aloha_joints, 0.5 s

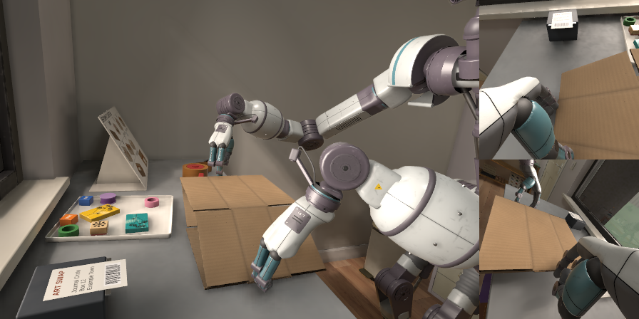R joints 52 45 -17 95 74 -76 -36, 731 -335 888, 4 4 -100, 59 80 6, 0, tips 33 56 103, 32 84 153, 8 54 93. L joints 53 26 -30 104 31 -92 69, 717 106 821, -18 -43 -88, -85 -39 36, 82, tips 21 -9 153, 25 -115 153, 6 -108 154. Torso joints 466. Base. Camera 997 587 1177, -33 -91 -25, -94 32 7
[0.926, 0.450, -0.526, 1.813, 0.547, -1.614, 1.196, 0.69, 0.021, -0.009, 0.153, 0.025, -0.115, 0.153, 0.006, -0.108, 0.154, 0.913, 0.791, -0.295, 1.667, 1.300, -1.321, -0.630, 0.00, 0.033, 0.056, 0.103, 0.032, 0.084, 0.153, 0.008, 0.054, 0.093, 0.466, 0.000, 0.000, 0.000]

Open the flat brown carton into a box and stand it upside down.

[0.836, 0.397, -0.372, 1.812, 0.643, -1.556, 1.384, 0.57, 0.021, -0.008, 0.153, 0.032, -0.100, 0.155, 0.006, -0.109, 0.155, 0.971, 0.745, -0.286, 1.541, 1.506, -1.403, -0.936, 0.01, 0.033, 0.056, 0.103, 0.025, 0.099, 0.155, 0.008, 0.054, 0.093, 0.467, 0.000, 0.000, 0.000]
